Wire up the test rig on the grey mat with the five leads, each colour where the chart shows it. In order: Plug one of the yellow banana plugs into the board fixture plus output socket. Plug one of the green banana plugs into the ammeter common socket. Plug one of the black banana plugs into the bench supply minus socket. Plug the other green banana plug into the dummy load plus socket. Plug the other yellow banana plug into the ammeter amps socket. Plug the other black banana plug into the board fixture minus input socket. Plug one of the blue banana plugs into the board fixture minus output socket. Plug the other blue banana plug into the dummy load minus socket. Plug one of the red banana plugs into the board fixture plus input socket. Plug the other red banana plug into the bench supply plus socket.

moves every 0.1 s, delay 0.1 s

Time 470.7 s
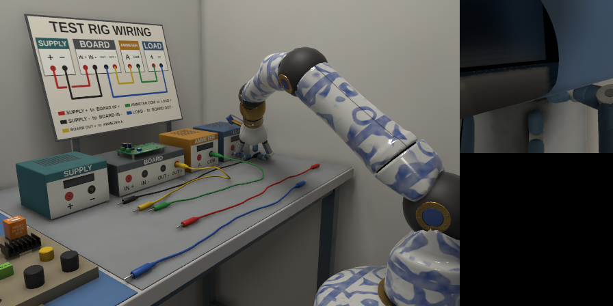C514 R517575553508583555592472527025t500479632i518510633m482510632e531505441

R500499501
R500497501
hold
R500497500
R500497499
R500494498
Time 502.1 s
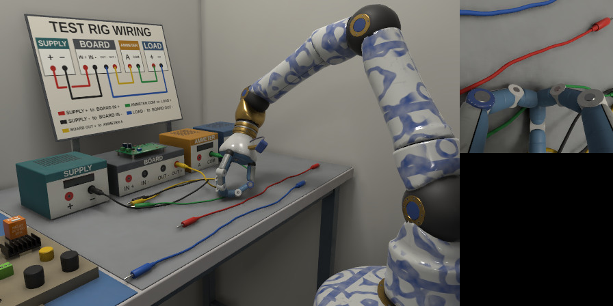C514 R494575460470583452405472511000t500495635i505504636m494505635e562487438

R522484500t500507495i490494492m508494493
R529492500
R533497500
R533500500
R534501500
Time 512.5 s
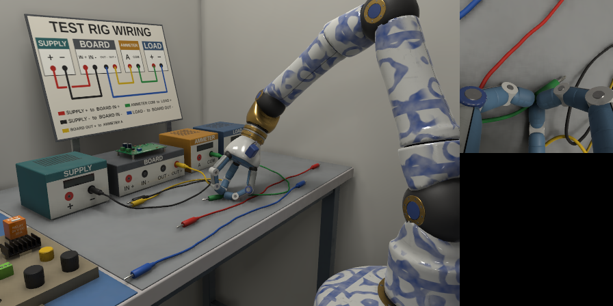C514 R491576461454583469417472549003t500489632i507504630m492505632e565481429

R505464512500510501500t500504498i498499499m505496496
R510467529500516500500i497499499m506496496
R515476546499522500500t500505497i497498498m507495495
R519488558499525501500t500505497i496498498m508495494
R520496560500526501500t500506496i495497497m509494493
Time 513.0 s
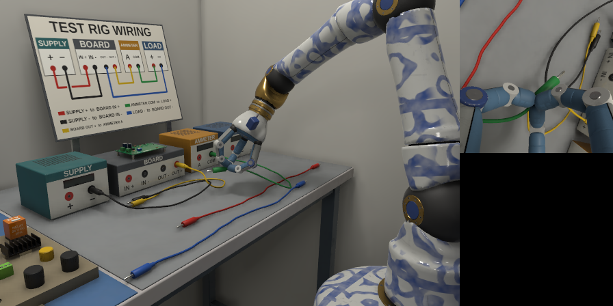C514 R495561472448583479430472566002t500490632i506503629m492506632e569478423

R520500561500526501500t500507496
R520501561500526501500i494497496m510493492
R520501561500526501500t500508495i493496495m511493491
R520501560501526501500m511492491
R518502559501526501500
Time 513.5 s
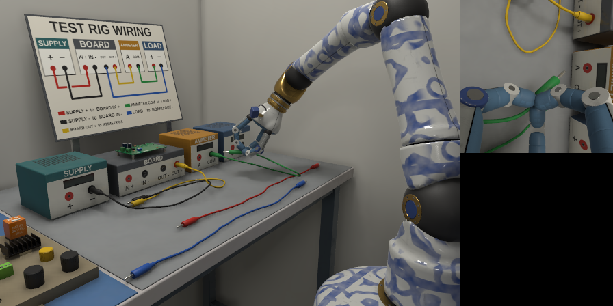C514 R505560505442581504467472590001t500490632i505503629m492506633e570481432

R515505557501526500500
R507509547501526500500
R500513535501525500500
R495513521502520501500
R494511511502514500500
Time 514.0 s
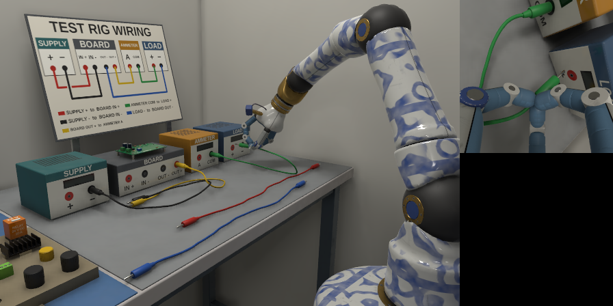C514 R512563532450581530511472595001t500490632i505503630m492506633e566487440

R496506503501508500500
Rt500507495i495497496m510493492
Rt500506497i496498498m508494494
hold
R499500500
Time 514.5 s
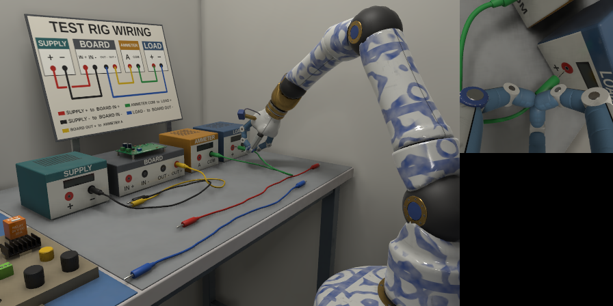C514 R510566535454580537524471593001t500490632i505503630m492506633e563487440

R498501502t500506496m509493493
R497502504
R497502504
R498502504
R499503504
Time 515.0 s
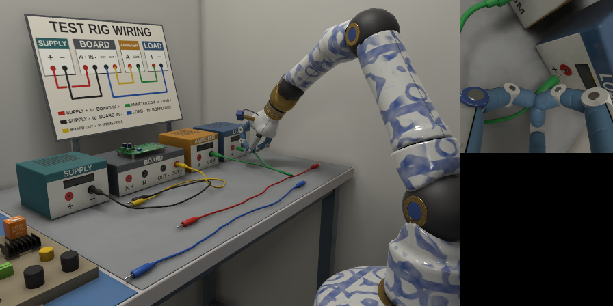C514 R509567536454580537524470593001t500491633i505503630m492506633e563488441

R499504504
R498503504
R498502504
R497501503
R496499503i495497497
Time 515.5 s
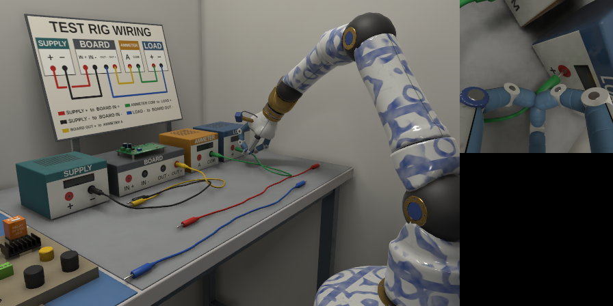C514 R508569538454580537524470593001t500491633i505503630m492506634e562490443

R494499503t500508495i494497496m511493492
R493499504t500509494i493496495m512492490
R492500504i493496495
R492500505
R493501505
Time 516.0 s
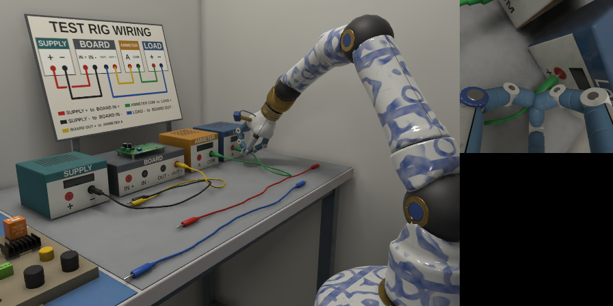C514 R507568539454580537524470593000t500490633i505502629m492505633e561491444

R491501506
R491501507
R490502508
R490502508
R489503508
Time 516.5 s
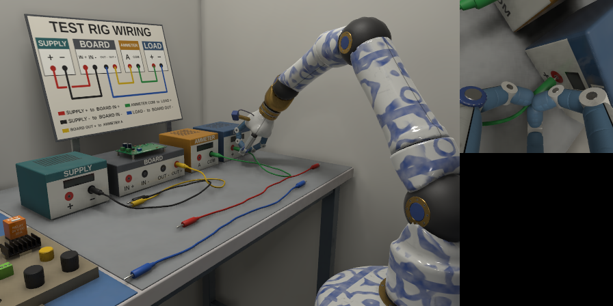C514 R506568540454580537523471593002t500488634i503501629m490504633e560492445

R488503509
R488503508
R488503509
R489503507i499500502
hold
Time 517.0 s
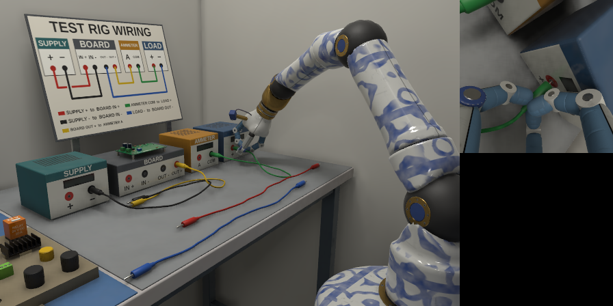C514 R504567541454581537523471593003t500487634i499499624m487503634e559493446

hold
hold
R494503503t500507496i500500501m510497495
R496502501t500500499i501500500m501500500
R497502501t500499500m499500500
Rt500498500i502501500m499501500
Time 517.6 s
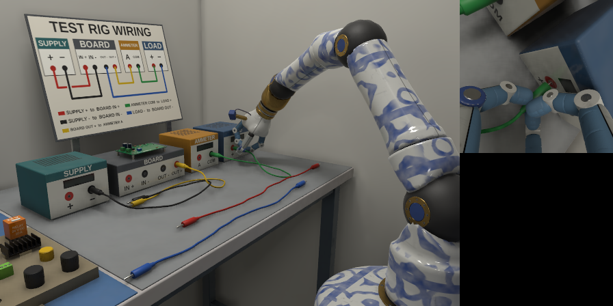C514 R504567541454580538524470593005t500487634i498498624m485503633e559493445

R498503501t500498500i503502500m499501500
R500503499500499500500t500497500i504502501m499501500
R502503498t500492499i516510506m495505499
R504503497499498499500i521513510m495506499
R504503496t500496499i524515511m497505499
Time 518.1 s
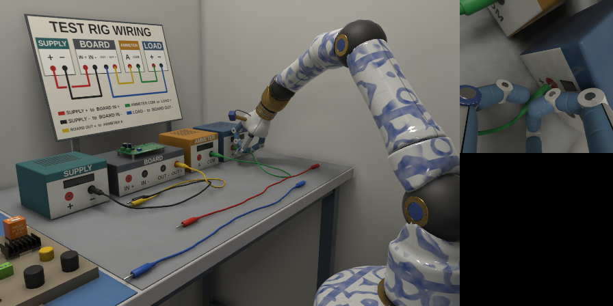C514 R504568541453580537523470593010t500482634i502500622m483506633e559493446

R504502497499498499500t500500499i520512509m501502500
R503501497i515509506
R501501499t500501500i512507505
Ri509505504
Ri506504503
